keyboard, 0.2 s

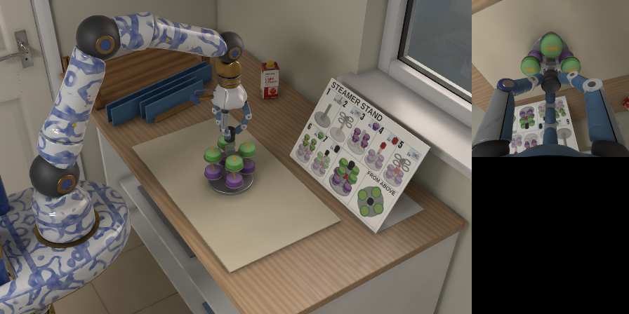R -19 1005 1356, 0 100 0, 27 0 96, 26, tips 0 -20 146, 19 11 146, -17 10 146. Camera 1192, 0 63 78, 100 0 0

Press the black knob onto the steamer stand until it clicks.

> f8 x15
